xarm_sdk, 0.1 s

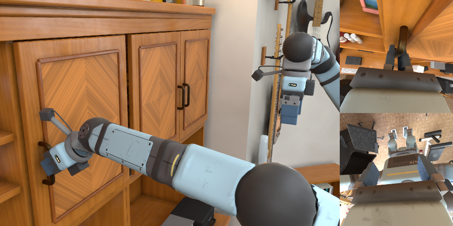R 353 27 1659, 0 0 -100, 0 -100 0, 94. L 845 390 1561, 82 0 -57, 0 -100 0, 12. Camera 279 919 1896, 42 -87 -27, -90 -43 1
right.set_servo_cartesian([353.1, 26.9, 1658.7, -180.0, 0.0, -0.1])
right.set_gripper_position(850)
left.set_servo_cartesian([844.9, 389.6, 1560.8, 179.9, -55.3, 0.0])
left.set_gripper_position(107)

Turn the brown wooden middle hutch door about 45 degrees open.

right.set_servo_cartesian([353.0, 27.0, 1658.7, -180.0, 0.0, -0.1])
left.set_servo_cartesian([835.4, 388.4, 1561.8, 179.9, -55.3, 0.5])
left.set_gripper_position(0)
